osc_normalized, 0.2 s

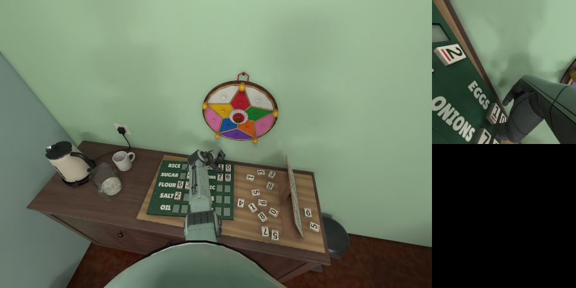R 709 -226 65, -16 -47 -87, 94 -35 1, 29, tips 19 23 149, 20 89 150, 8 52 86, -13 49 77. Base. Head -16 49. Camera 105 -22 968, 63 -19 -75, -28 -96 0

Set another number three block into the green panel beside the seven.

[-0.059, -0.023, 0.075, 0.001, -0.002, 0.022, 0.50, 0.000, 0.000, 0.000, 0.000, 0.000, 0.000, 0.000, 0.000, 0.007, 0.000, 0.000, 0.007, 0.000, 0.000, 0.000, 0.000, 0.000]
